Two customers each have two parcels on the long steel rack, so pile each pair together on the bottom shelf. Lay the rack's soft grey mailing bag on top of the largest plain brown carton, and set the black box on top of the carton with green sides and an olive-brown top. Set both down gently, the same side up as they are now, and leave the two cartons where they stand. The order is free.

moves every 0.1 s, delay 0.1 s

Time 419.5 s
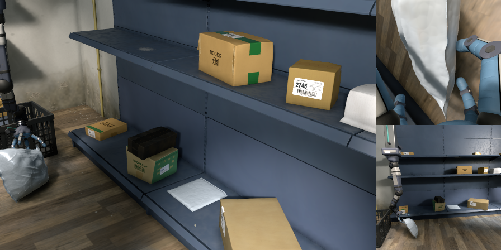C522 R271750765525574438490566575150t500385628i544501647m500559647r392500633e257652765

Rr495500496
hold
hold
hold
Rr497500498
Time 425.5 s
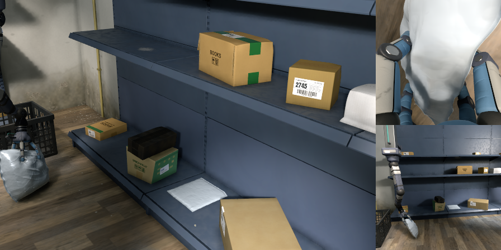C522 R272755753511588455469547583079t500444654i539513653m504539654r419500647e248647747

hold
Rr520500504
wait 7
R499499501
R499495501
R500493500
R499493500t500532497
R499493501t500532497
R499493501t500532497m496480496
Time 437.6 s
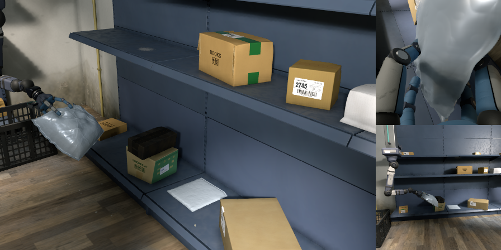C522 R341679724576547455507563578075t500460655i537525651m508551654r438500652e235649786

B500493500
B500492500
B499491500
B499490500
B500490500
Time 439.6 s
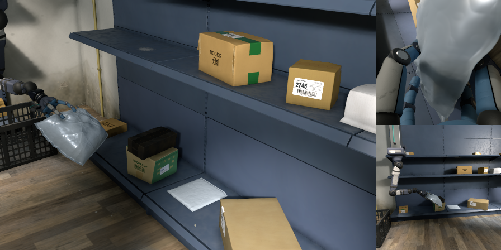C522 R348679712576547455507563578075t500460655i537525651m508551654r438500652e243649774

B500492499
B499491500
B499490500
B500490500
B500490500
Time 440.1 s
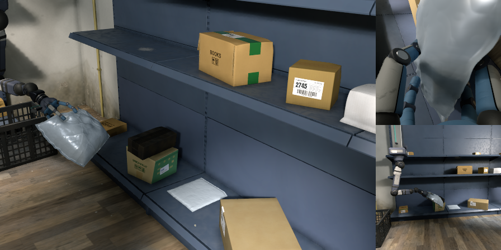C522 R351679707576547455507563578075t500460655i537525651m508551654r438500652e245649770

Rr519500500 B500490500
B500491500
B500491500
B499492500
B499492500
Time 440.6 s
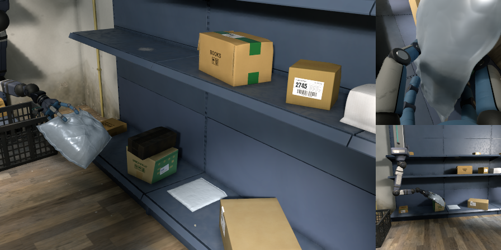C522 R354679703576547455507563578075t500460655i537525651m508551654r439500652e248649766

B500494500
B500495500
Rr519500500 B500497500
B500498500
hold
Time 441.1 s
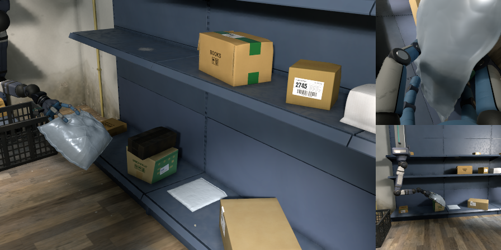C522 R355679701576547455507563578075t500460655i537525651m508551654r439500652e250649763

B500499500
B500497500
B500495500
B500494500
B500493500
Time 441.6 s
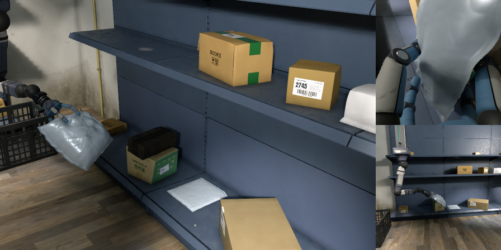C522 R356679700576547455507563578075t500460655i537525651m508551654r439500652e250649762

B499492500
B499491500
B500490500
B500490500
B500490500
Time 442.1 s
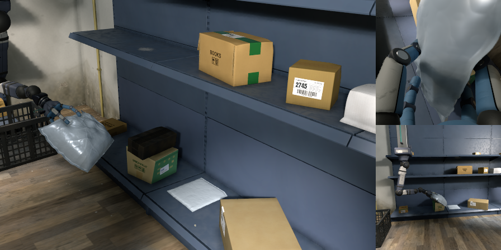C522 R359679696576547455507563578075t500460655i537525651m508551654r439500652e253649758

B500490500
B500490500
B499491500
B499492500
B500493500
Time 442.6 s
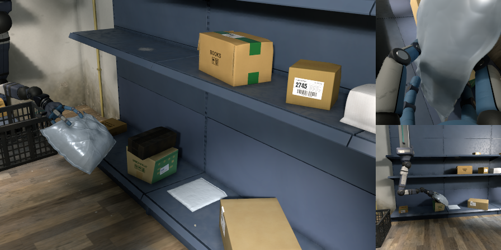C522 R362679691576547455507563578075t500460655i537525651m508551654r439500652e256649753

B500495500
B500496500
hold
hold
Rr519500500 B500499500
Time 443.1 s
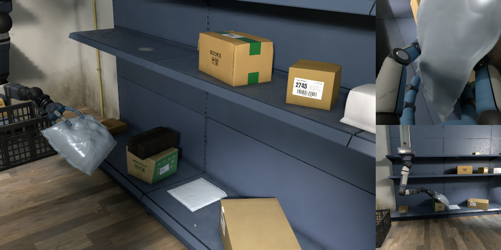C522 R363679689576547455507563578075t500460655i537525651m508551654r439500652e257649751

B500497500
B500496500
Rr519500500 B500495500
B500493500
B499492499
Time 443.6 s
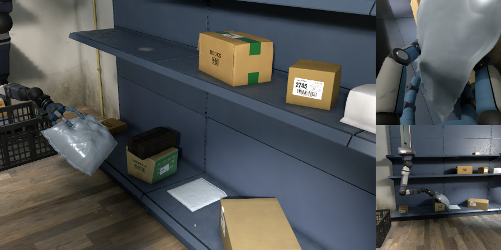C522 R364679688576547455507563578075t500460655i537525651m508551654r439500652e258649750

Rr519500500 B499491499
B500491500
B500490500
Rr518501500 B500490500
Rm492479499r517502500 B500490500
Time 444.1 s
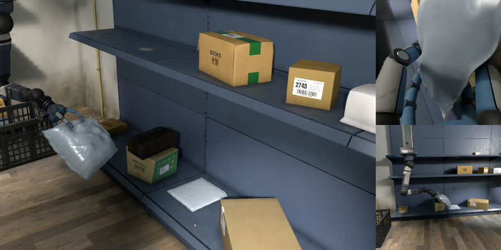C522 R367679683576547455507563578074t500461655i537525651m508552654r449498653e261649746

Rr516502499 B500491500
Rm492479499r517503499 B499491500
Rm491479499r518503498 B499492500
B500492500
Rm491479499r518503498 B500494500
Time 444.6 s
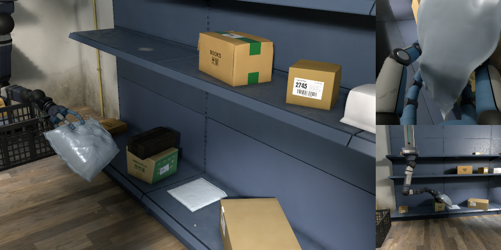C522 R369679679576547455507563578075t500462655i537525651m509553655r456497654e264649741

B500495500
Rr518503498 B500497500
Rm491479499r518503497
Rr519503497 B500499500
B500498500
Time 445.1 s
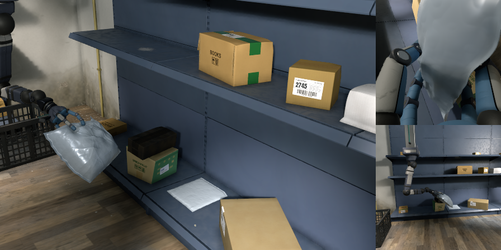C522 R371679677576547455507563578075t500462655i537525651m509553655r458497654e265649740

Rr519503497 B500497500
B500496500
Rr519503497 B500494500
B500492500
Rr519503496 B499491500
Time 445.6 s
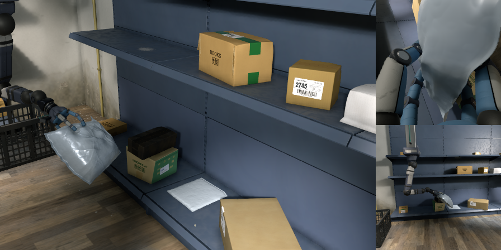C522 R372679676576547455507563578075t500462655i537525651m509553655r459497654e266649738

Rm491479499r520503496 B499491500
B500491500
Rt500529492 B500490500
B500490500
B500490500
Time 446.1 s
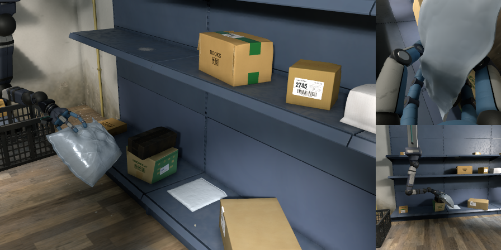C522 R375679671576547455507563578074t500463655i537525651m509553655r459497654e269649734

B499491500
B499491500
B500492500
B500493500
B500495500
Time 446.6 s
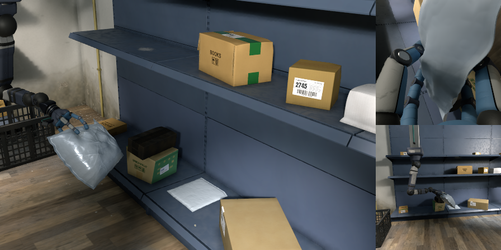C522 R377679667576547455507563578073t500464655i537525651m509553655r459497654e272649729

Rm491479499 B500496500
hold
hold
B500499500
B500497500
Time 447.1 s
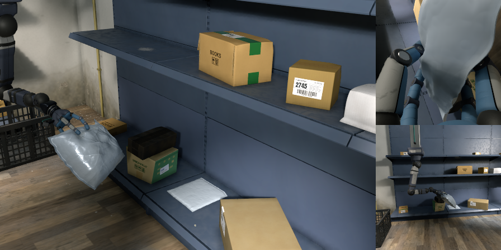C522 R378679666576547455507563578073t500464655i537525651m509553655r459497654e273649728

B500496500
B500495500
B500493500
B499492499
B499491499
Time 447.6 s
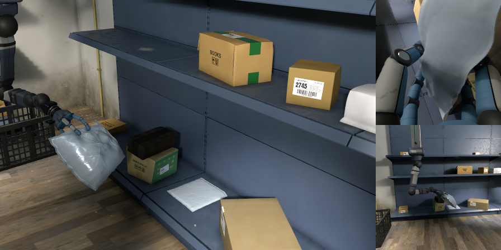C522 R380679664576547455507563578074t500464655i537525651m509553655r459497654e274649726

B500491500
B500490500
B500490500
B500490500
Rm491479499 B500490500
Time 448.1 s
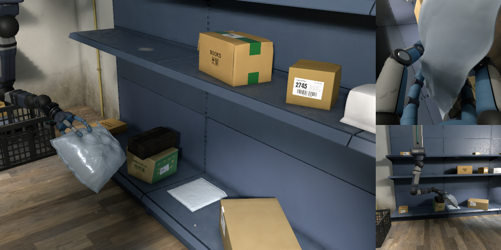C522 R383679659576547455507563578074t500464655i537525651m509553655r459497654e277649722

B499491500
B499492500
B500493500
B500494500
B500495500
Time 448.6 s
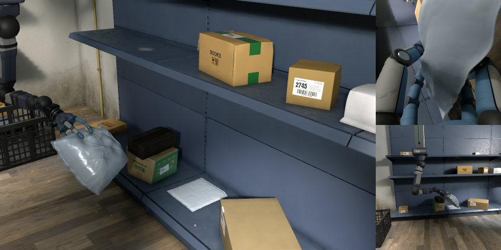C522 R385679655576547455507563578074t500464655i537525651m509553655r459497654e279649717

B500497500
hold
B500499500
B500498500
B500497500
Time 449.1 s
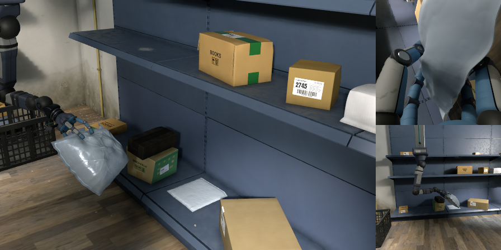C522 R386679654576547455507563578074t500464655i537525651m509553655r459497654e280649716

B500495500
B500494500
B499493500
B499492500
B500491500
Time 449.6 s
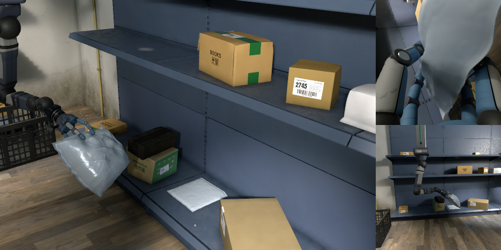C522 R387679651576547455507563578074t500464655i537525651m509553655r459497654e282649714

B500490500
B500490500
B500490500
B500490500
B499490500
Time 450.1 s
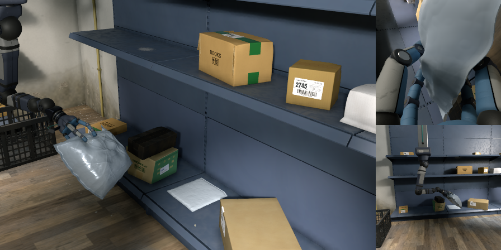C522 R390679647576547455507563578073t500464655i537525651m509553655r459497654e285649709

B499491500
B500492500
B500494500
B500495500
B500496500
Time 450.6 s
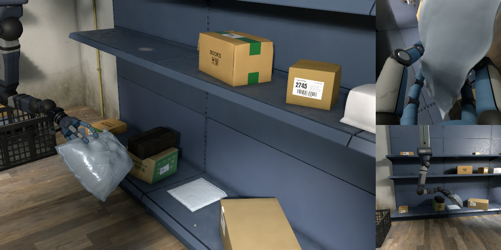C522 R393679643576547455507563578073t500464655i537525651m509553655r459498654e287649705

hold
hold
B500499500
B500497500
B500496500
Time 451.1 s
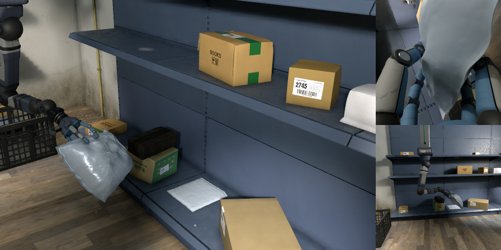C522 R393679643576547455507563578072t500465655i537525651m509553655r459498654e288649705

B500494500
B499493500
B499492500
B500491499
B500491499
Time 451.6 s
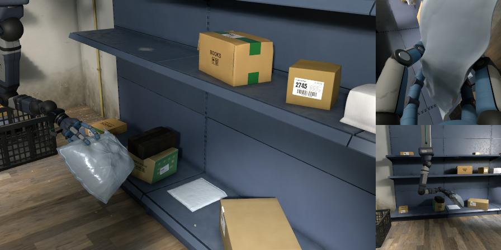C522 R395679639576547455507563577072t500465655i537525651m509553655r459498654e289649702

B500490500
B500490500
B500490500
Rm491479499 B499490500
B499491500
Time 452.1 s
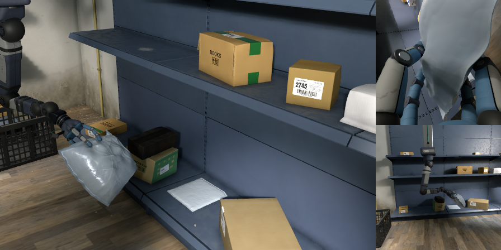C522 R398679634576547455508563577072t500465655i537525651m509554655r459498654e293649697

B500492500
B500493500
B500494500
B500495500
hold
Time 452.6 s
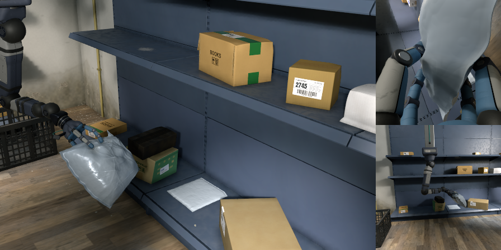C522 R400679631576547455508563577072t500465655i537525651m509554655r459498654e295649694

B500499500
hold
B500499500
B500498500
B500496500
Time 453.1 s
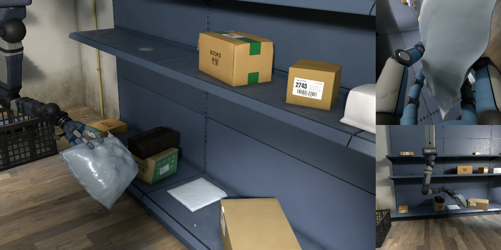C522 R401679631576547455507563578072t500465655i537525651m509554655r459498654e295649693

B500495500
B500495500
B499495500
B499493500
B500492500
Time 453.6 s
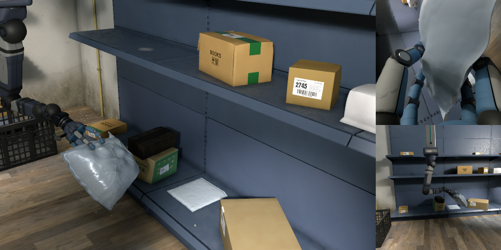C522 R402679628576547455508563578072t500465655i537525651m509554655r459498654e297649691

B500491500
B500491500
B500490500
B500489500
B499488500
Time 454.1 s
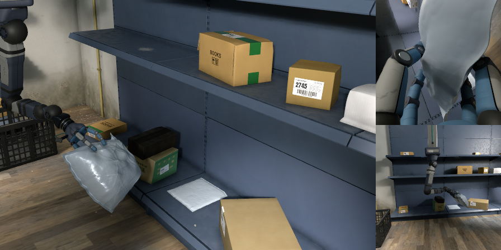C522 R405679624576547455508563578072t500465655i537525651m509554655r459498654e299649687

B499487500
B500487500
B500486500
B499486500
B499485499
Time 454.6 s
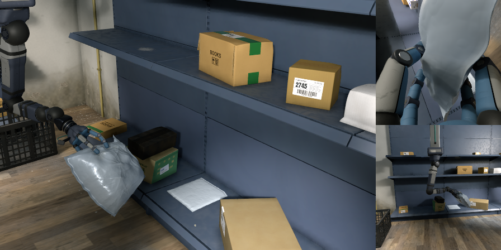C522 R409679618576547455508563578072t500465655i537525651m509554655r460498654e303649681

Rm491479499 B500485499
B500484500
B499484500
B499483500
B500483500
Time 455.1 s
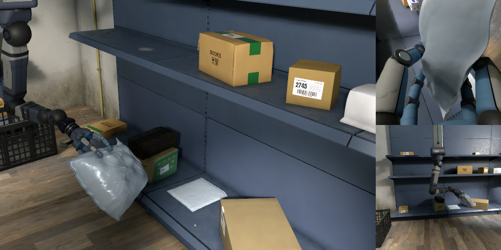C522 R414679610576547455508563578072t500465655i537525651m509554655r460498654e308649673

B500483500
B499483500
B499483500
B499483500
B500483500
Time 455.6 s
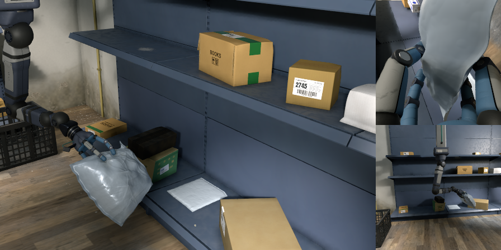C522 R419679602576547455508563577072t500465655i537525651m509554655r460498654e313649665

B500482500
B499482500
B499483500
B500484500
B500484499
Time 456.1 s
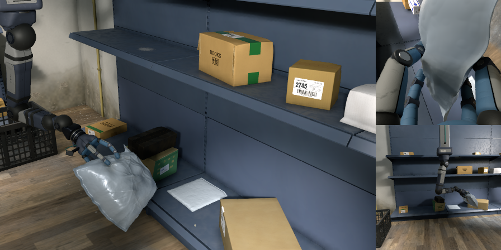C522 R424679594576547455508563577072t500465655i537525651m509554655r460498654e318649657

B499484499
B499484500
B500485500
B500485500
B499486500
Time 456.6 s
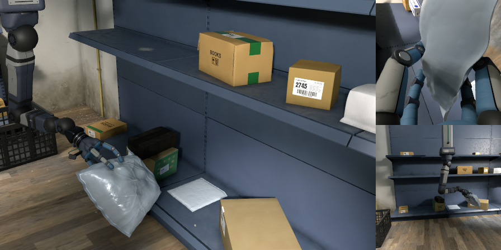C522 R429679587576547455508563577072t500465655i537525651m509554655r460498654e323649650

B499486500
B500487500
B500488500
B500489500
B500489500
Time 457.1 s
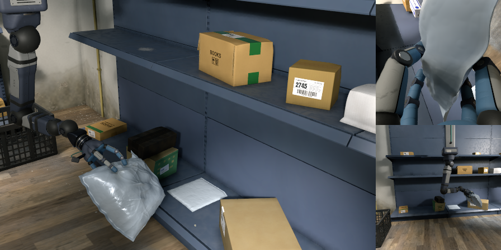C522 R433679581576547455508563577072t500465655i537525651m509554655r460498654e327649644

B499490500
B499491500
B500492500
B500492500
B500493500
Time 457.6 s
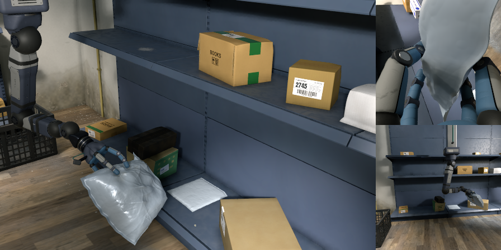C522 R435679576576547455508563577072t500465655i537525651m509554655r460498654e330649639

B500494500
B500496500
B500497500
B500497500
hold
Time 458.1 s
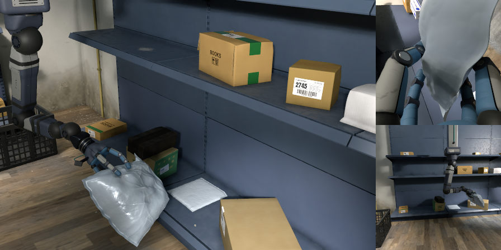C522 R437679574576547455508563578072t500465655i537525651m509554655r460498654e332649637

hold
B500499500
B500498501
B500496503
B500495504
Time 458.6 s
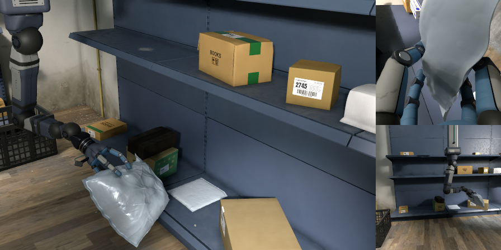C522 R437679574576547455508563578072t500465655i537525651m509554655r460498654e332649636

B500494505
B501492506
B501491506
B501491507
B501490507
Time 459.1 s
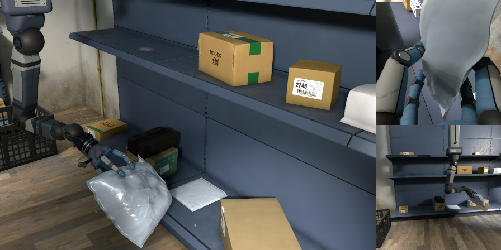C522 R441679572577547456506563578072t500465655i537525651m509554655r460498654e334649633

B501490507
B501490508
B501490508
B500491507
B500492506
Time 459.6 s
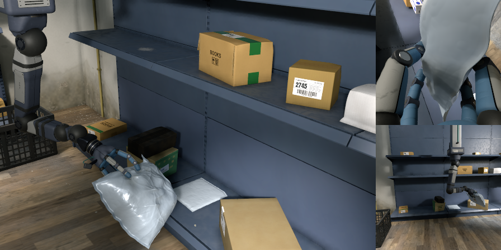C522 R446679571578547459504563578072t500465655i537525651m509554655r460498654e337649628

B501493505
B501494505
B500495504
B500496502
B500498501
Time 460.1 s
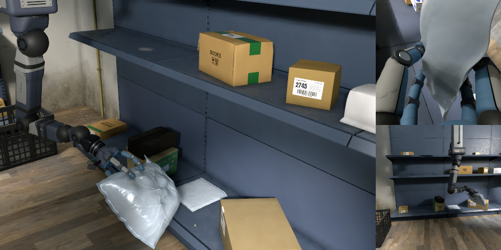C522 R449679570579547460502563578072t500465655i537525651m509554655r460498654e340649625

hold
B500499501
B501497502
B501495504
B500494505
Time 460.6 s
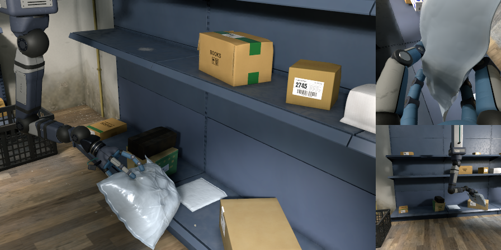C522 R450679569579547461502563578072t500465655i537525651m509554655r460498654e340649624

B500493505
B501492506
B501491507
B501490507
B501490507
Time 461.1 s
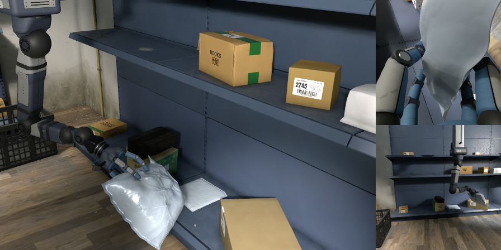C522 R454679568580547462500563578072t500465655i537525651m509554655r460498654e343649621

B501490507
B500490507
B500491507
B501492507
B501492506
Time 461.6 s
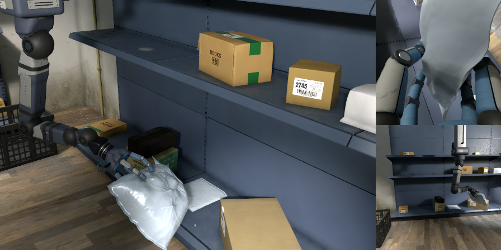C522 R459679567581547465498563578072t500465655i537525651m509554655r460498654e347649616

B501493505
B500494504
B500496503
B500497502
hold
